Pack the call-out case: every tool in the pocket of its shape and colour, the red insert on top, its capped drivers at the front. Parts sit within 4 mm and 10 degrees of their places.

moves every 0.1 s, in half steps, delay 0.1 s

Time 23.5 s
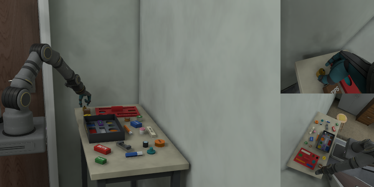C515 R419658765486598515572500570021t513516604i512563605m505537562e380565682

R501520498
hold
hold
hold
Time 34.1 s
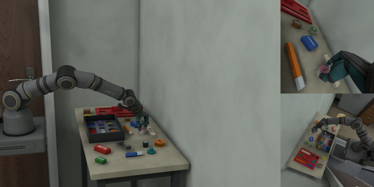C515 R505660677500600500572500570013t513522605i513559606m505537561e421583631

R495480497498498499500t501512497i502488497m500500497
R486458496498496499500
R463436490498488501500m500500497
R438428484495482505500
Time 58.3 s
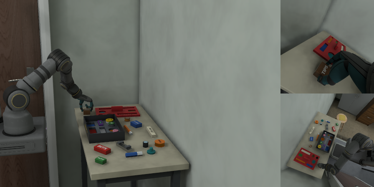C515 R424661752497598521599500514024t513514605i512564606m505537562e404571670

R501494498t500511498i501489498
R503476490500504500500m500500497
R506456477501510498500t501512498i501489498m500500497
R513440450502522499500e486458459
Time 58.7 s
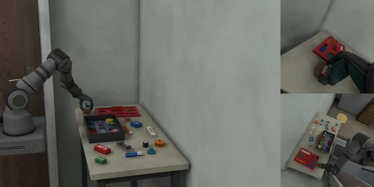C515 R424659751497598521599500513022t512515604i512563605m505537559e404571670

R518434424503534497500m500500497
R525440397503544497500
R527448383503552497500
R529458373503556497500m500500498
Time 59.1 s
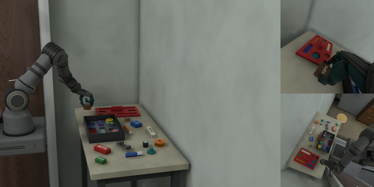C515 R427648737504597523600498493022t513515604i512563605m505537556e400562662

R530466369502558494500
R530472369502558494500
R530478369502560494500m500501498
R530482369501560496500
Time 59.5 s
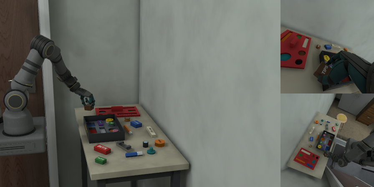C515 R433643715514596522591496459022t513515604i512563605m505537554e391553652

R530486369499560496500
R532490370500560494500
R533494368498560493500
R533498368498560493500
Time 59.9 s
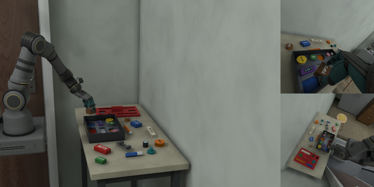C515 R438640692525596516571493430023t513515604i512563605m505538553e382548647

R532502370497558495500
R532512372497558495500
R530522378497556495500
R523546403497546495500e558520484
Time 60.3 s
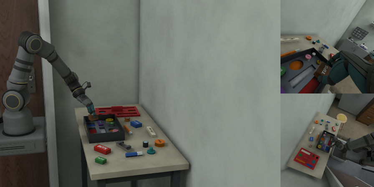C515 R444641669532595505542491410023t513515604i512563605m505538553e380547644

R515564434497530497500
R509568467499516498500
R504554486
R501532496
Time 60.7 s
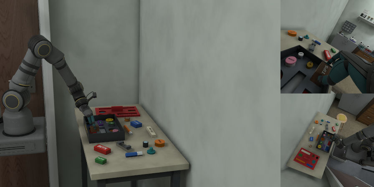C515 R446652658534594498524489404023t513515604i512563605m505538553e391551642

hold
hold
hold
R502506501498498499500
R501514502494498498500
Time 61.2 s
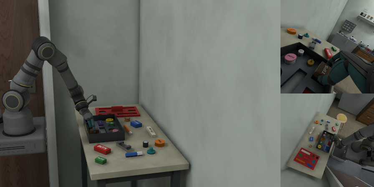C515 R446655657534594498524489404023t513515604i512563605m505538553e395553642

R501514502
R499510502
R498504501
R496504501
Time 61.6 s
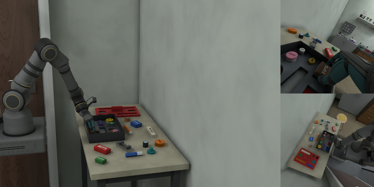C515 R447657658535594495525486404023t513515604i512563605m505538553e398555643

R498506499503500505500
R502510499507500512500
R507514496511500520500
R510514494515500522500
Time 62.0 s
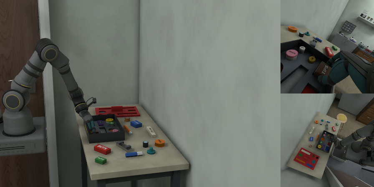C515 R446658658532595497525488404023t513515604i512563605m505538553e398555643

R508510494512500518500
R505504497
hold
hold
